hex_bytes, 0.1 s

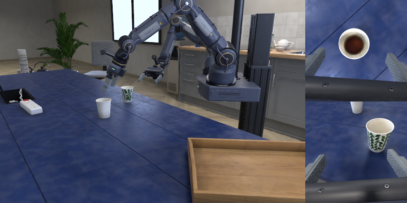R -31 311 1485, -46 42 -78, -86 0 50, 110. L -214 267 1144, -43 90 7, 17 0 99, 110. Camera 1172, 0 29 96, 100 1 0

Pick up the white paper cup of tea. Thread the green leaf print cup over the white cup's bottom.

82A87F8808008008002098077FA84E800800800209
